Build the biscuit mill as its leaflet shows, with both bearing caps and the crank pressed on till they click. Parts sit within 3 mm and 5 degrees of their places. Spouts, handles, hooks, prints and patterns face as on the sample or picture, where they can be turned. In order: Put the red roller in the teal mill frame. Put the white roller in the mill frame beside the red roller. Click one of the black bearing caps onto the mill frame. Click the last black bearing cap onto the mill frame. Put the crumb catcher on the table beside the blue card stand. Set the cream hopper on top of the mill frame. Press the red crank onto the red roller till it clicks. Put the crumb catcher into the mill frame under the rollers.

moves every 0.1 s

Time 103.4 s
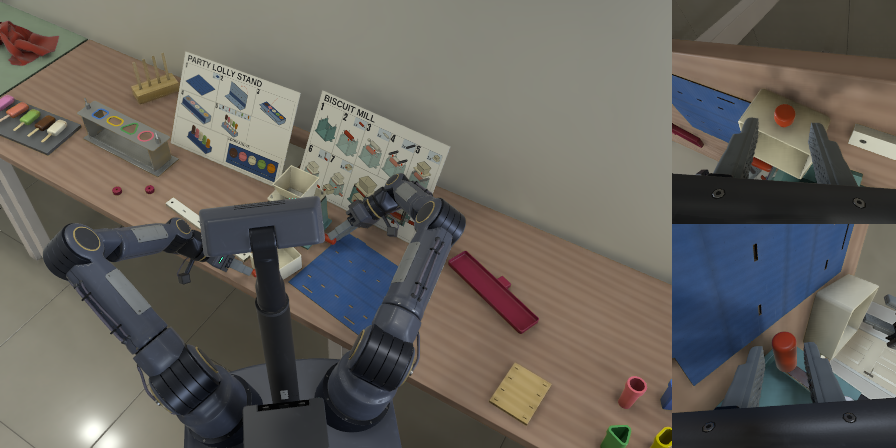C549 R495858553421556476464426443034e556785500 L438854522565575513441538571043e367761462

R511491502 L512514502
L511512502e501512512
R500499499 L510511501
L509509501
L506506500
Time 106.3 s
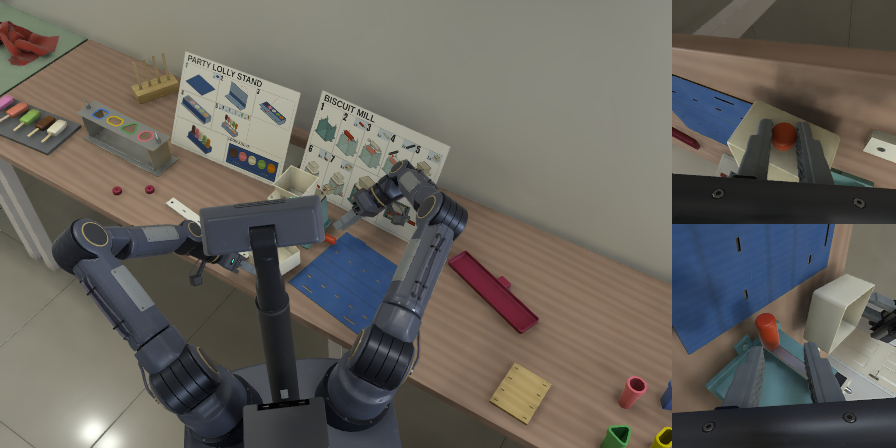C549 R498849553423560477461428443034e556776497 L443857523565575514440538571020e369761464

R513456478505499486500 L489483496500487499500
R519464469505500483500e501447464 L497493512500485499500
R523471463505500481500 L509500526500485500500
R525474460506500481500 L515504531500486500500
R524475459506499481500 L512509523500490500500
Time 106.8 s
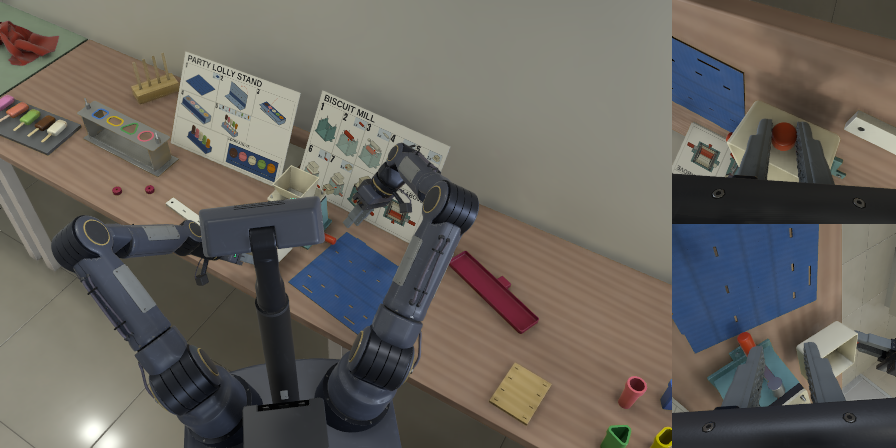C549 R508829538446583484441450437034e555748477 L443852529559575530424539553020e373756464

R522477462505499482500 L505514510
R518481470504500486500 L501510502
R513486478502500490500 L500503500501500500500
R508493488501500495500
L500499499
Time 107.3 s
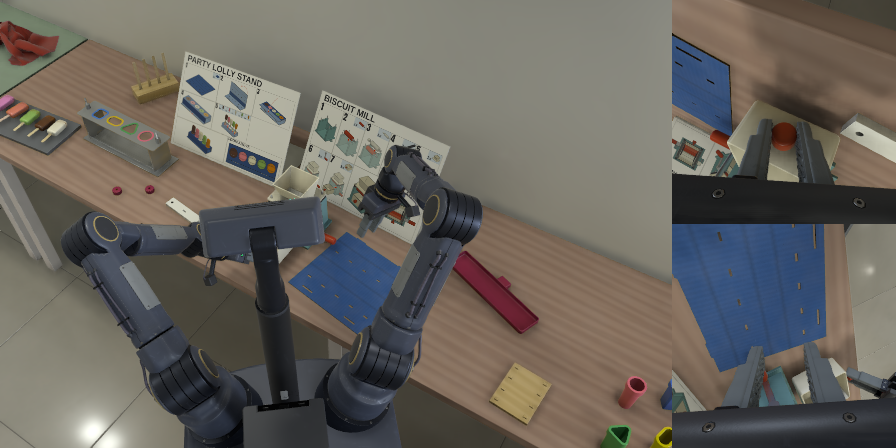C549 R516821524466593490432468434034e552735460 L445856531558575533422538550020e375759467

hold
hold
L504499504
L507499509501501499500
R500499499 L509500511
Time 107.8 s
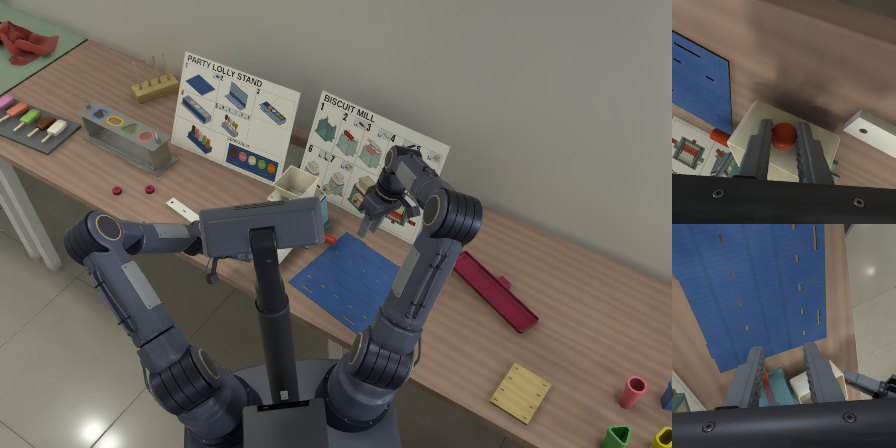C549 R516821524466593490432468434034e552735460 L446856533558575532423538550020e376760469

L508500512
L508499512501500500500
L508499513
L511500516
L513499520
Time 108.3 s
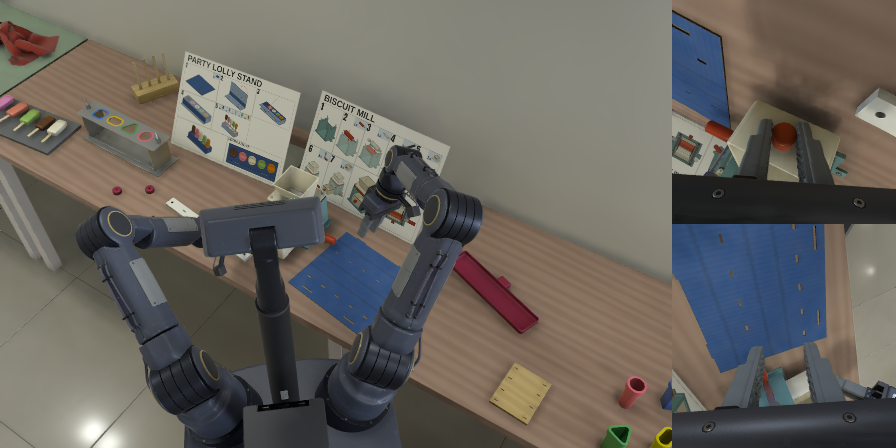C549 R516821524465593490432468434034e552735460 L450857540559574533423538551020e380762474

L516499524e516510517
L517499526e517511517
L516500524e517511516
L513501521e515510514
L510503516
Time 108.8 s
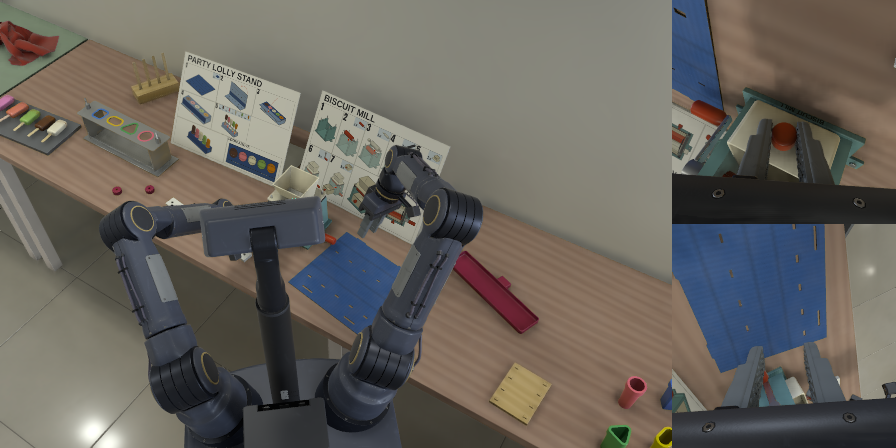C549 R516821524465593490432468434034e552735460 L459857553559574532423538551020e389766482

L508505512
L506505509
L505503508
L503502505
hold
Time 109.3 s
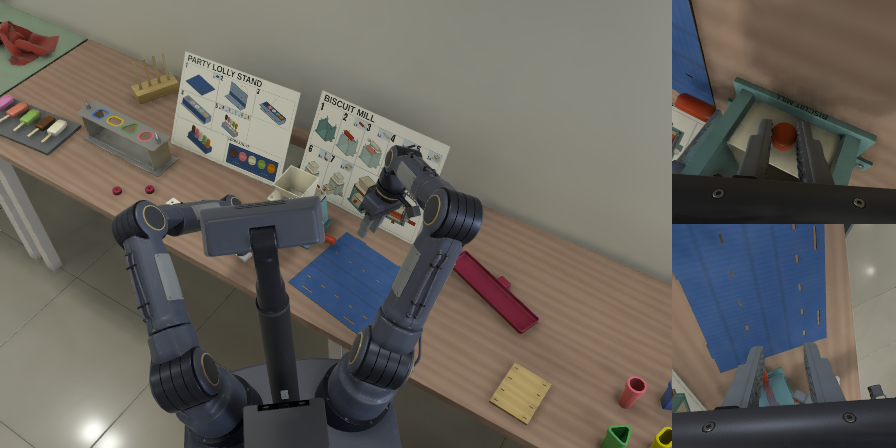C549 R516821524465593490432468434034e552735460 L462860558559574532423538551020e393770486

L500499500
hold
L500499500500500500516
hold
hold
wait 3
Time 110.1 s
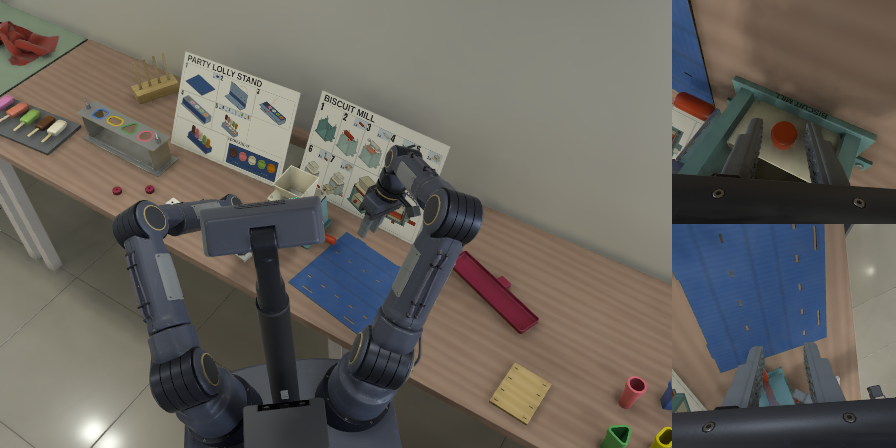C549 R516821524465593490432467434034e552735460 L462860559559574532423538551036e393770486

R499499498500500499500 L499498497
R495498491501500496500 L493491493
R490498483502500493500 L485483489
R484497473504499490500 L475473483
R481496467504500487500 L469466480499500502500
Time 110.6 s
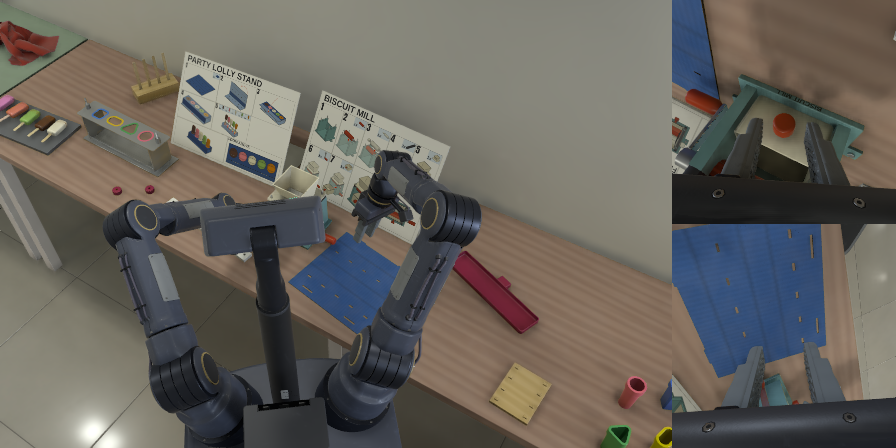C549 R514821520472596491430473433034e550732455 L458855556558574533423538551036e389765481

R479495464504500486500 L466461480497500506500
R480496466504500486500 L465460482494500510500e505462471
R485497473504500489500 L466461484493500513500e510466474
R490498481503500493500 L467463487493500513500
R495499489501500496500 L473469489494500511500
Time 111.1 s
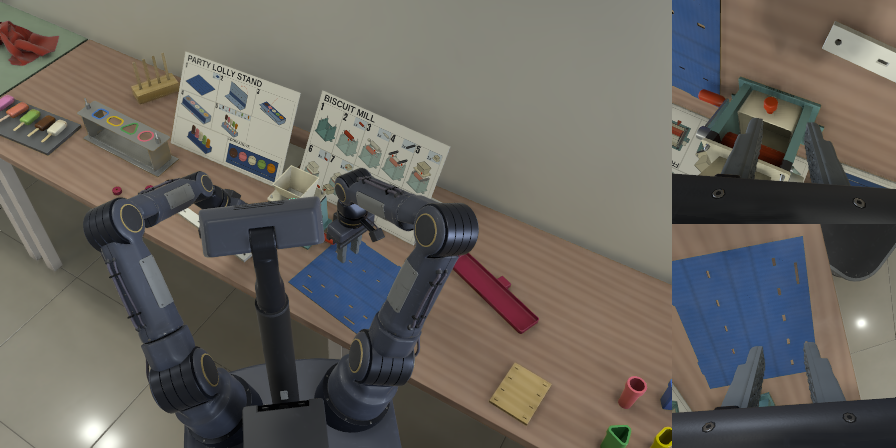C549 R504819504494600498427494432034e547727445 L441836547547584527418530548036e390746466

L481478492495500507500
R499499499 L490488496497500504500
L496495498
hold
L500499499
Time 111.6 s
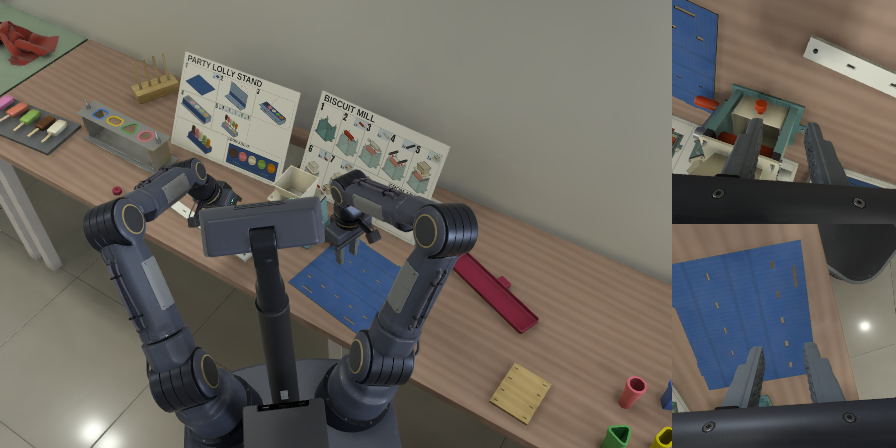C549 R503819503496600499427496432034e547727445 L434828544539589522415526546036e391743463

hold
hold
hold
hold
hold
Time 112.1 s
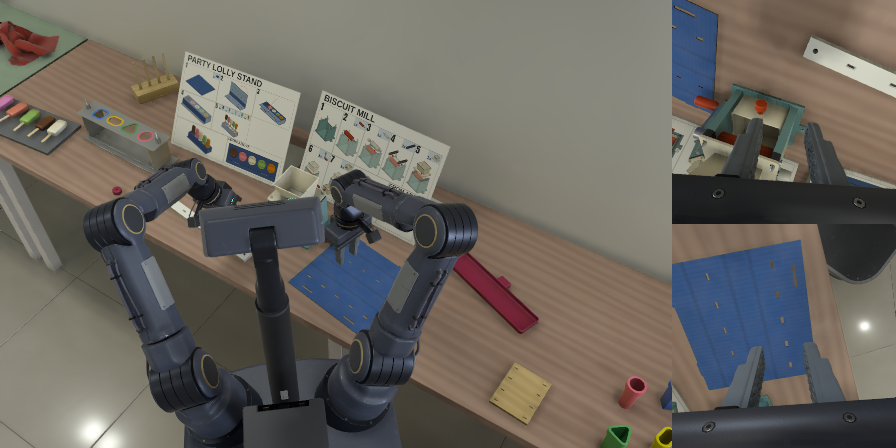C549 R503819503496600499427496432034e547727445 L434828544539589522415526546036e391743463

hold
hold
hold
hold
hold
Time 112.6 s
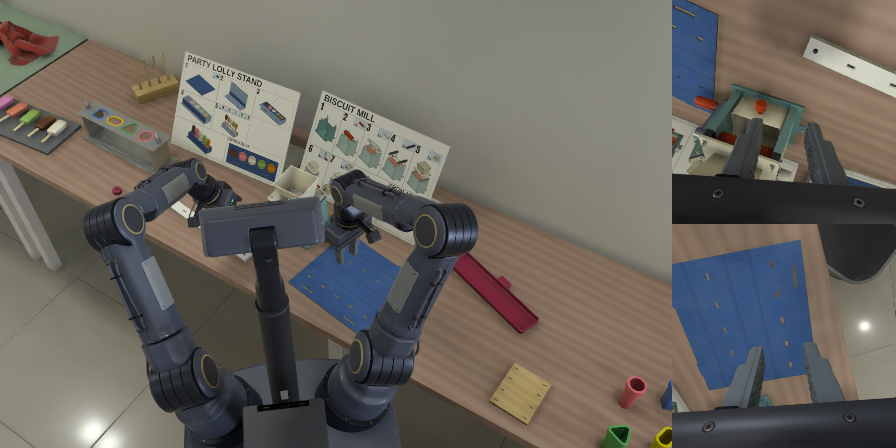C549 R503819503496600499427496432034e547727445 L434828544539589522415526546036e391743463

done
